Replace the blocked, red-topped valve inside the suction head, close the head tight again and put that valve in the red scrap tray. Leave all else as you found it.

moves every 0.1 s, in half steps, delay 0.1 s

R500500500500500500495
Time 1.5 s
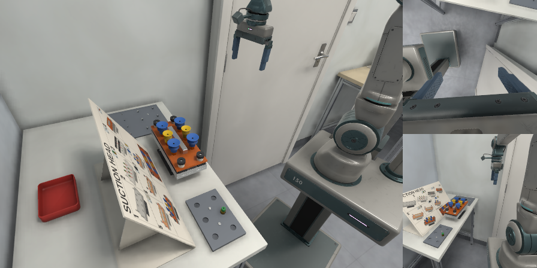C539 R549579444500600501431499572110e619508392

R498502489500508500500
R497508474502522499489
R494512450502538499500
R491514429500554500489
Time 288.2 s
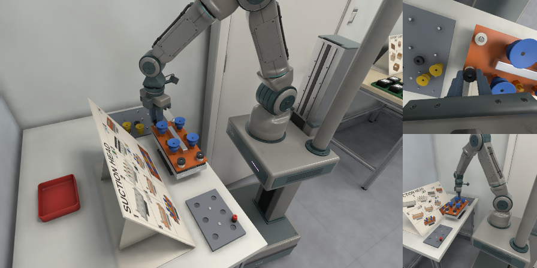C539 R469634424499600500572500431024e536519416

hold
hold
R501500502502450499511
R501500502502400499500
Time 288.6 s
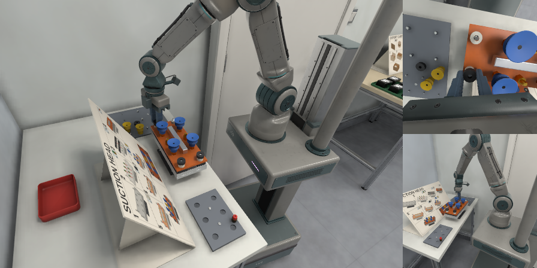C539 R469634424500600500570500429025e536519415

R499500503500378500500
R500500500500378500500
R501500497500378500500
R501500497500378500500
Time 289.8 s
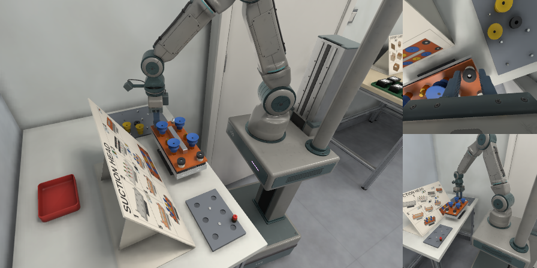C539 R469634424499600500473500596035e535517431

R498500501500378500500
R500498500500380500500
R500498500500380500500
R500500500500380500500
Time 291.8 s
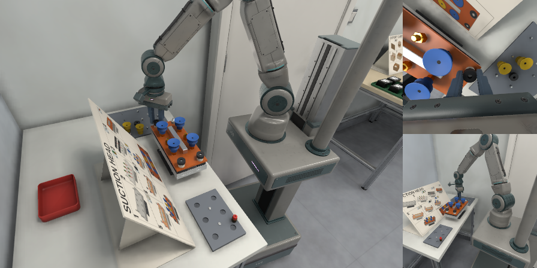C539 R469634424500600500409500542026e534518438

R501500502500620500500
R501500502500620500500
R501500502500622500500
R501500502500622500500
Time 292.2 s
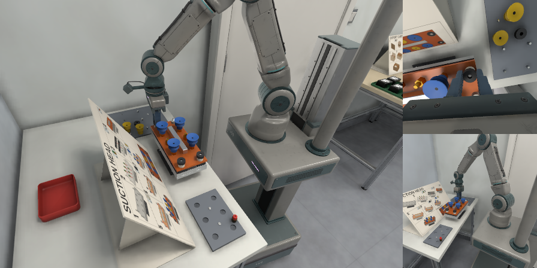C539 R469634424499600500474500597026e535518432

R501500502500620500500
R501500502500620500500
R501500502500622500500
R501500502500622500500
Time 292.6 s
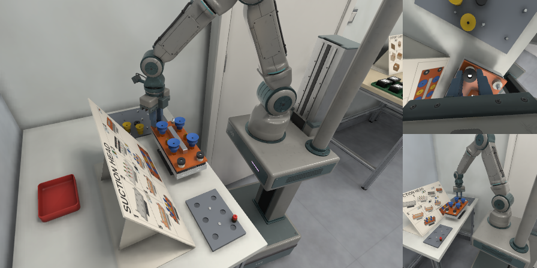C539 R469634424499600500558500581026e535518427

R501500502500622500500
R500500500500620500500
R500500500500620500500
R500500500500622500500
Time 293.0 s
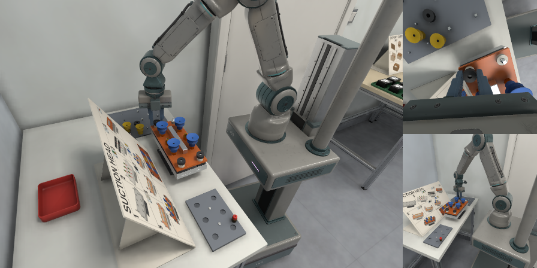C539 R469634424499600500600501506026e536518421

R501500502500622500500e500504479
R501500502500612500500
R501500502500572500500
R500500500500528500500
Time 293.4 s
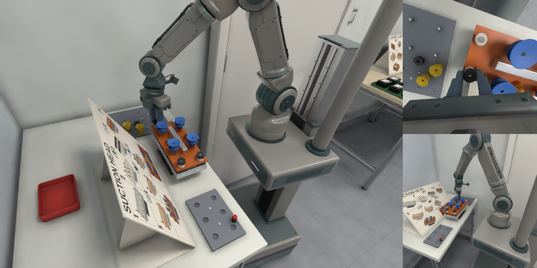C539 R469634424500600500572500431026e536519416

hold
hold
R500500500500450500510
R500500500500402500500
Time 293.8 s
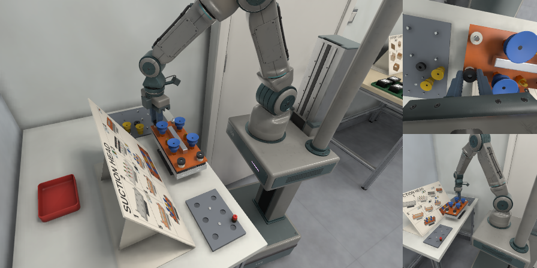C539 R469634424500600500571501429026e536519415

R501500502500380500500
R500500500500378500500
R500500500500378500500
R500500500500378500500
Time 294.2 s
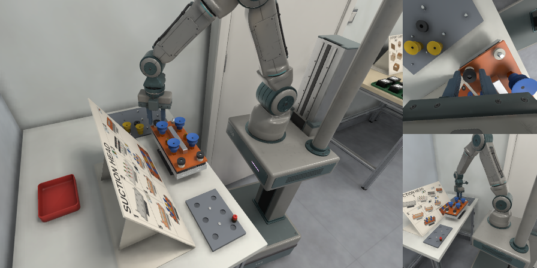C539 R469635424499600500600501508036e536518421

R500500500500380500500
R500500500500380500500
R500500500500378500500
R501500502500378500500
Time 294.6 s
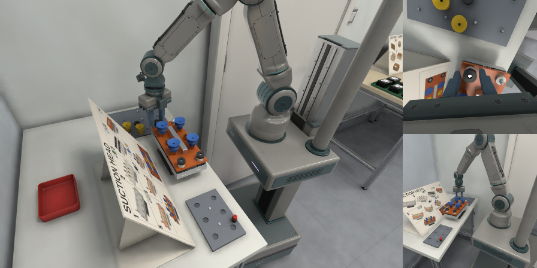C539 R469635424499600500557500582036e535518426

R501500502502380499500
R500500500502380499500
R499500498500378500500
R500500500500378500500
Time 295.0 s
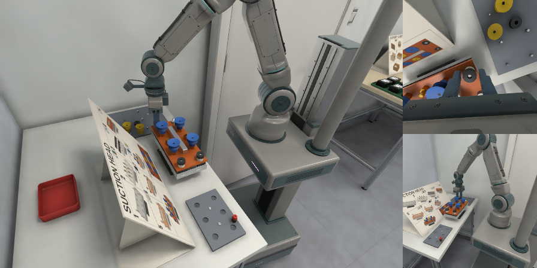C539 R469635424499600501473499596036e535518431

R501500502500380500500
R500500500500380500500
R500500500500378500500
R500500500500378500500
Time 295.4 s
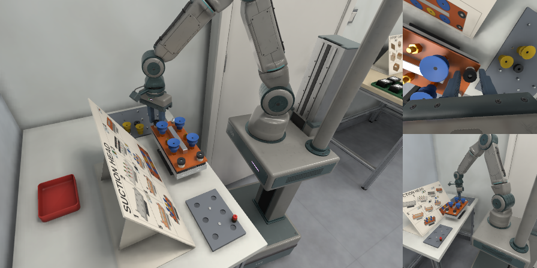C539 R469635424499600500408499540036e534518436

R500500500500380500500
R500500500500380500500
R500500500500380500500
R500500500500378500500
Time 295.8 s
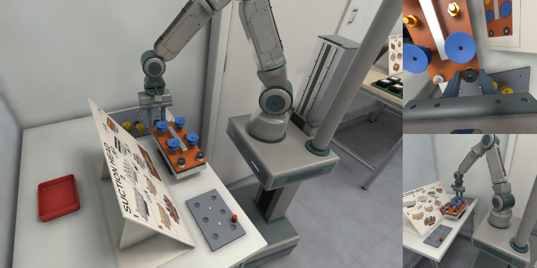C539 R469635425499600500411500454036e534519442

R500500500500378500500
R500500500500396500464
R500500500500478500500
R500500500500566500500
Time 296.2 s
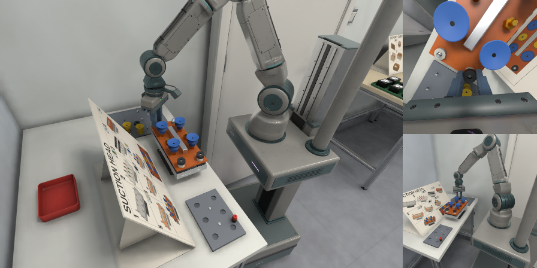C539 R469635424500600500468500405024e533520448

R500500500500612500500
R500500500500622500500
R501500502500622500500
R501500502500622500500
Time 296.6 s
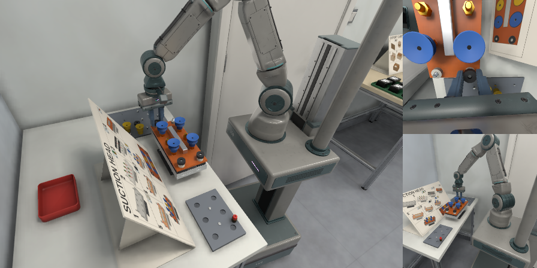C539 R469635424500600500410500456024e533519443

R501500502500622500500
R499500503500622500500
R501500502500622500500
R501500502500622500500
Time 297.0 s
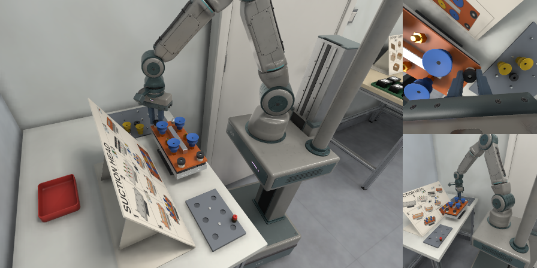C539 R469635424499600500409499542024e534518437

R501500502500620500500
R501500502500620500500e502498483
R501500502500622500500
R501500502500622500500
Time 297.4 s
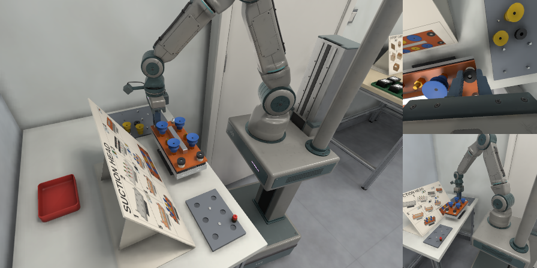C539 R469635424499600500474500597024e535518432

R501500502500622500500
R501500502500620500500
R501500502500620500500
R501500502500622500500
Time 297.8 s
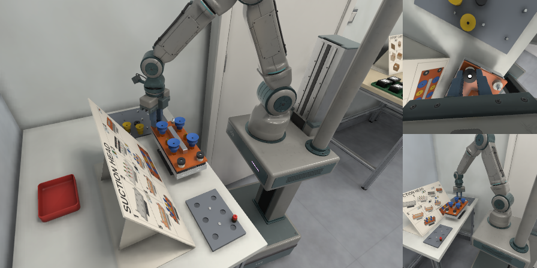C539 R469635424499600500558500581024e535518427

R501500502500622500500
R500500500500622500500
R500500500500622500500
R500500500500622500500
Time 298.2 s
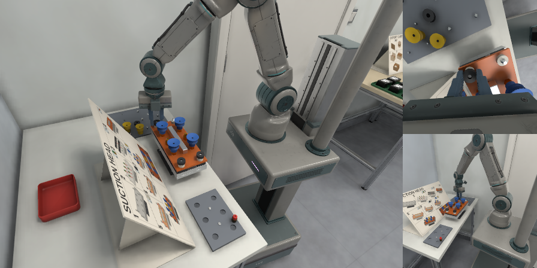C539 R469635424500600500600500507024e535518421

R500500500500624500500
R500500500500618500500
R500500500500578500500
hold
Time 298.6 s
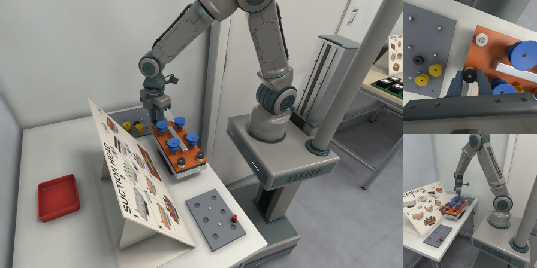C539 R469635424500600500573500432026e535519415

hold
hold
R500500500501502502512
hold
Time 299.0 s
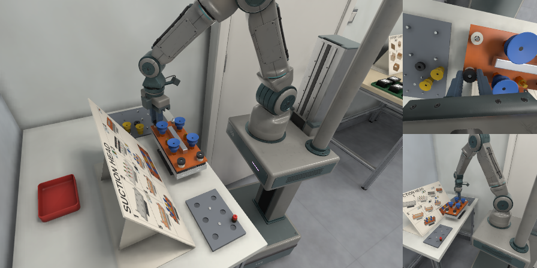C539 R469635424500600500569500428026e535519415

R500500500500502500500
hold
R500488500500486500500
R500466500500458500500
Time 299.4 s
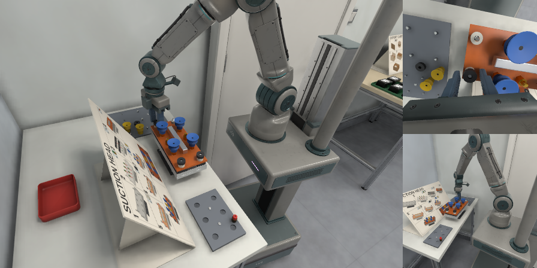C539 R469635424500600500569500428038e536519414

R492458509500430500500
R474472527500412500500
R459496540500402500500
R454514548500398500500
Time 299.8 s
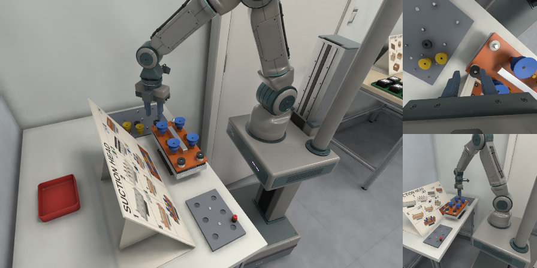C539 R466628428499600500596501473038e537517419

R453524550500398500500
R452530549500398500500
R451536547500398500500
R454540545500398500500
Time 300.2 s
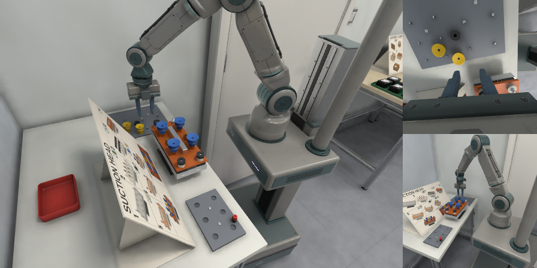C539 R456633438500600500589500546038e527522426

R456542544500398500500
R458544543500398500500e455536558
R464546537500398500500e460536558
R470544531498400501500
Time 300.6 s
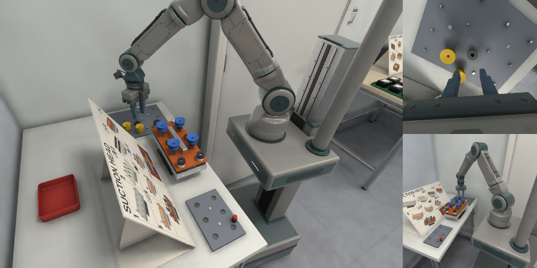C539 R446642447500600500535500594038e517530436

R480534521499422503500
R492516509501462502500
hold
R501498497500500500500
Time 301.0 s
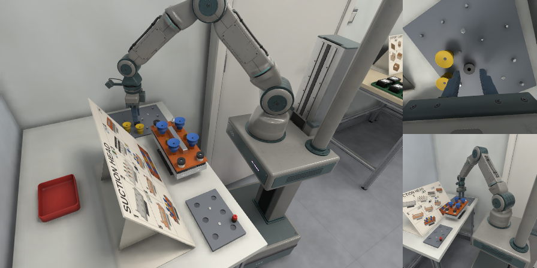C539 R443648451499600500491500600038e512535444

R500500500
hold
R500510500
R500526500
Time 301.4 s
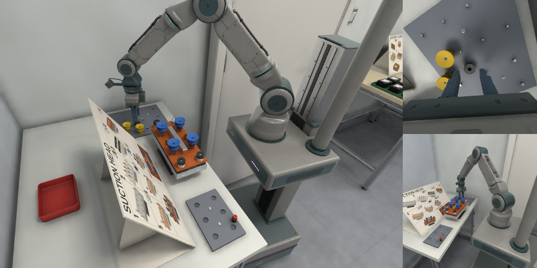C539 R443648451499600500491500600038e512535444

R500536500
R500536500
R500526500
R500512500
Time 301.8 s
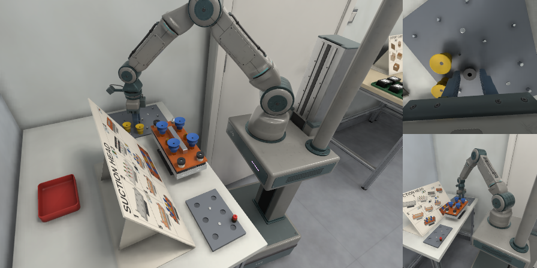C539 R443655451500600500491500600038e509538444

hold
hold
R500500500500500500462
hold
hold
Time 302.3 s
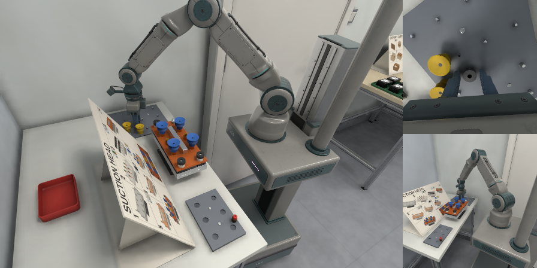C539 R443656451499600500491500600032e508539445

hold
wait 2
R502474499500488500500
R506450499500472500500
R517434493500442500500
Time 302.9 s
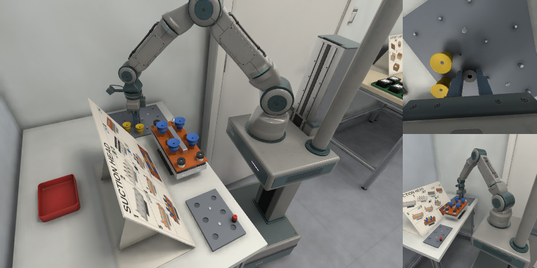C539 R443653451499600500485500599025e509538445

R528436488500414500500
R538438482500400500500
R546444480500398500500
R553450476500396500500
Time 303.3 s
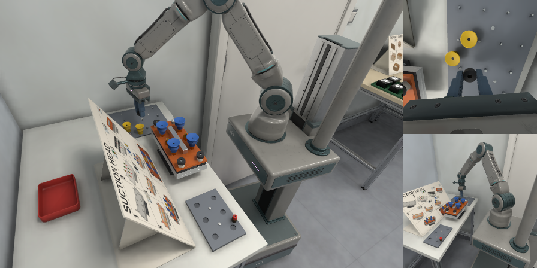C539 R450640448499600500430499572025e519529448

R557456474500396500500
R559460475502396499500
R563466473502396499500
R565470472499398498500
